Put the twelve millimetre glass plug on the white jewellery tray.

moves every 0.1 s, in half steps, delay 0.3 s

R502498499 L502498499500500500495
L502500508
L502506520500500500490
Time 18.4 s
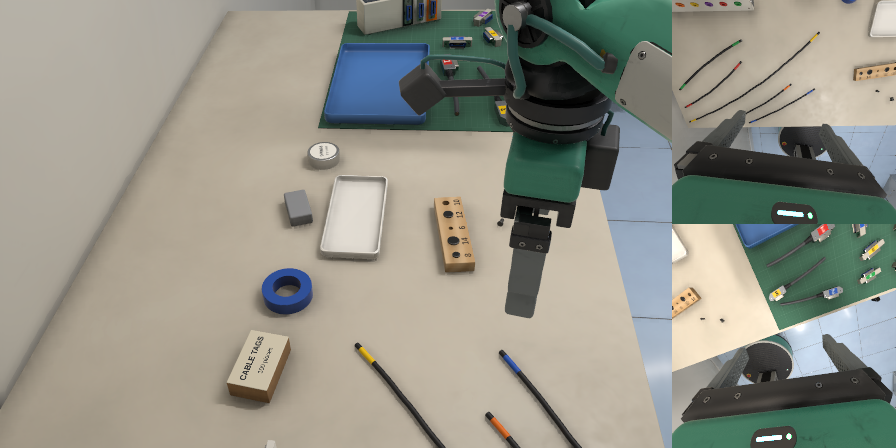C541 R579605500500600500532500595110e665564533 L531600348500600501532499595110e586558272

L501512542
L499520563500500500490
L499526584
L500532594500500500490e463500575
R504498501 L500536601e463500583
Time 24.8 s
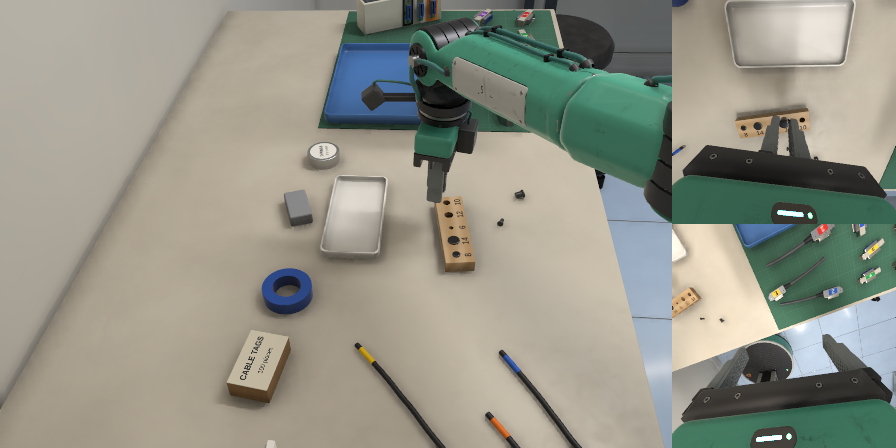C541 R579605501500600500532500595110e665564533 L522654435496600501532500595014e569582353

L439530486504500511500
L465530490
L486522494
L499512496
hold
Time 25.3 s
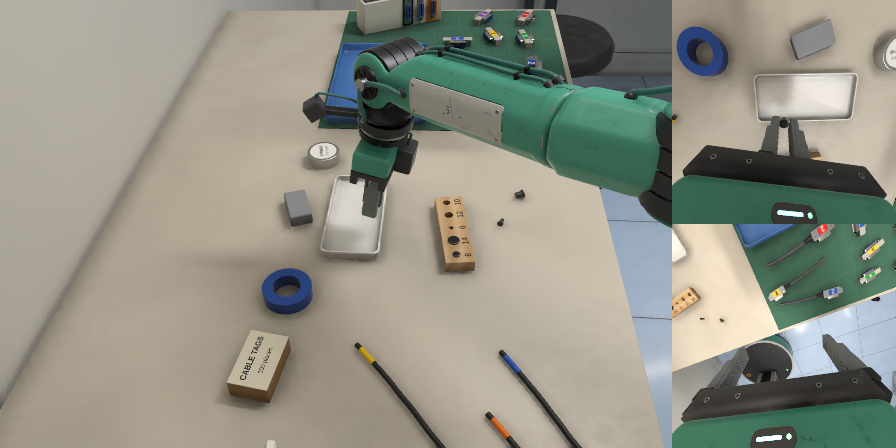C541 R579605501500600500532500595110e665564533 L500657430485599505532500595014e571587359

hold
hold
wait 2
L506498498
hold
hold
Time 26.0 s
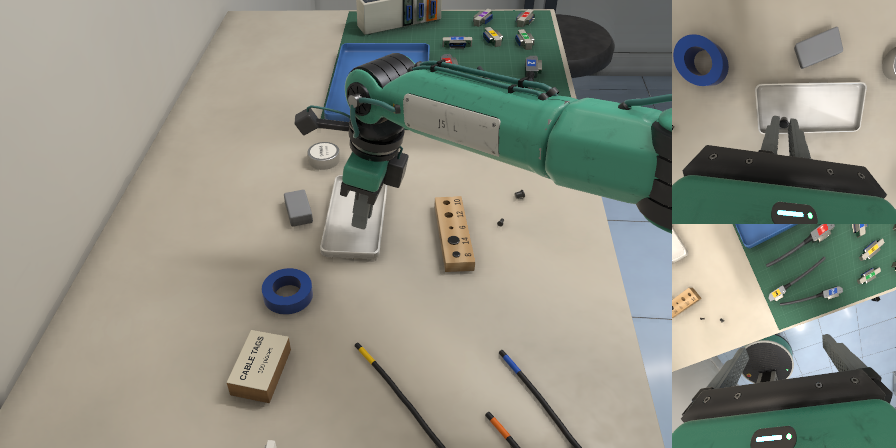C541 R579605501500600500532500595110e665564533 L498660430484599505532500595014e572590361

hold
L503504497
L503512497
L503518497
L503520497
L503516497
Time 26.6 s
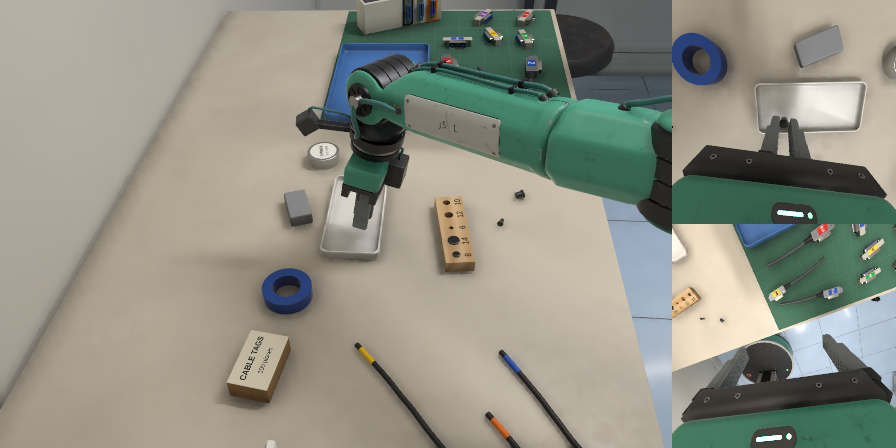C541 R579605501500600500532500595110e665564533 L498661430484599505532500595014e572590361

L503510497
hold
hold
hold
L505500496500500500520
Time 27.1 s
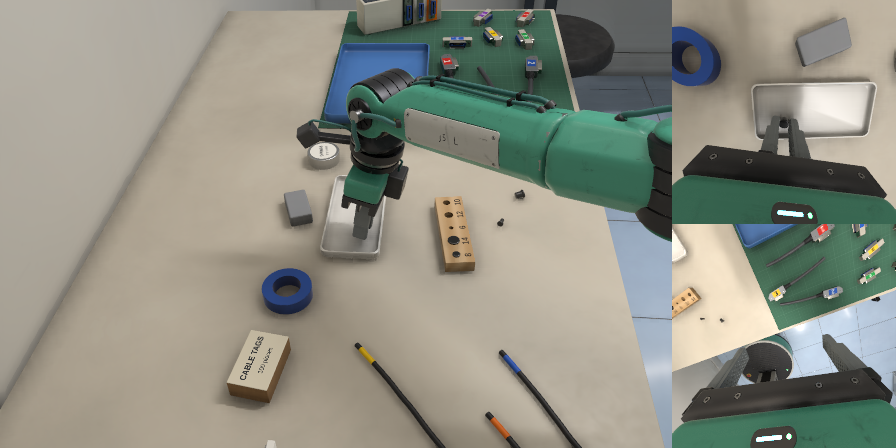C541 R579605501500600500532500595110e665564533 L498665430484599505532500595014e573593362

hold
hold
hold
L503494497
L503486497
L503476497
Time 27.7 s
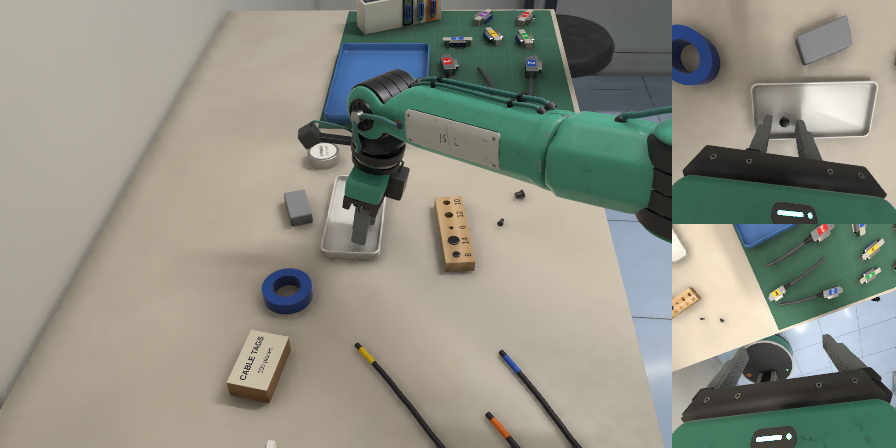C541 R579605501500600500532500595110e665564533 L498666430484599505532500595034e573593362

L505458494
L506440494
L513424489e488452474
L524418484e488444462
L533428477e488448454
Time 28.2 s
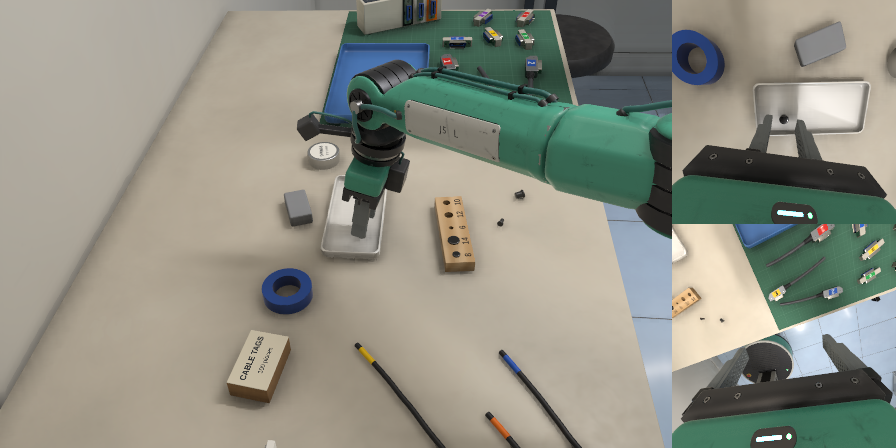C541 R579605501500600500532500595110e665564533 L498661430484599505532500595034e572591360

L536446474
L531466478
L520480485
L512490492
hold
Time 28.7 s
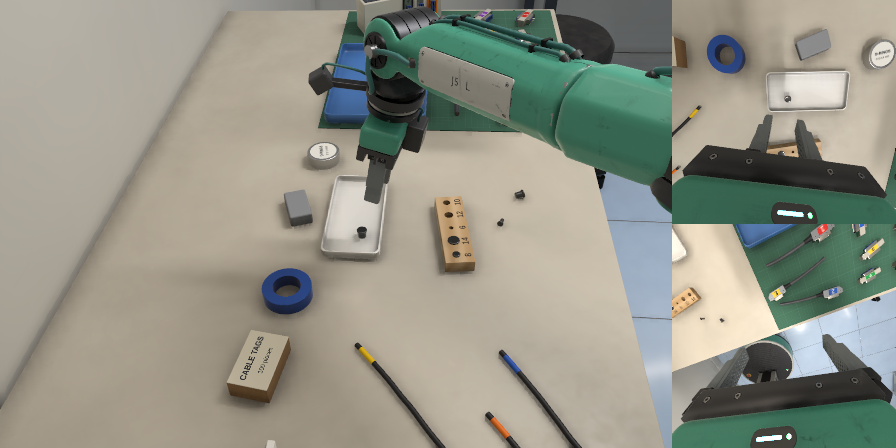C541 R579605501500600500532500595110e665564533 L504643426483598506532500595034e568577348

hold
hold
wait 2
L501500497
hold
hold
